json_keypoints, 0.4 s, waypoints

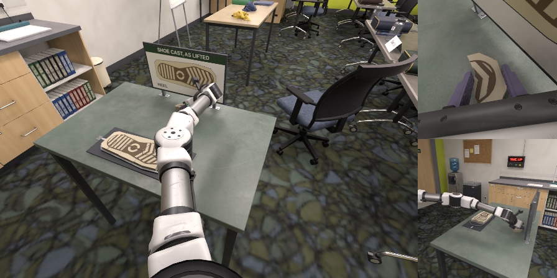R 1061 -32 29, 62 45 -64, 58 -82 -2, 50. Base. Head -9 44. Camera 251 -13 579, 71 -11 -69, -16 -99 0
{"arm": {"points": [986.2, -86.8, 106.4, 1040.4, -3.9, 30.1, 1080.8, -61.1, 28.8]}, "base": [0.0, 0.0, 0.000], "head": [-0.158, 0.768]}

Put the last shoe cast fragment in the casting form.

{"arm": {"points": [894.7, -38.7, 157.7, 972.7, 16.6, 80.4, 989.6, -34.6, 79.5]}, "base": [0.0, 0.1, 0.000]}
